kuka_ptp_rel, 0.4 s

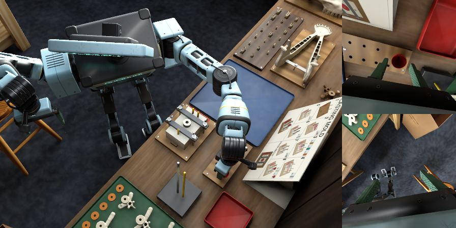R joints 30 131 35 109 138 -98 38, 380 -323 280, 0 0 -100, 0 -100 0, 110. L joints 136 25 -94 51 97 -97 60, 680 263 84, 0 0 -100, 56 -83 0, 58. Torso joints 279. Base. Camera 1016 -54 1201, -50 16 -85, 32 95 -1

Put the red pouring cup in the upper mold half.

R: PTP_REL {A1 0.23, A2 0.06, A3 -0.21, A4 0.00, A5 0.09, A6 0.02, A7 -0.12}
L: PTP_REL {A1 -1.13, A2 0.52, A3 -1.44, A4 1.24, A5 0.38, A6 2.29, A7 0.52}
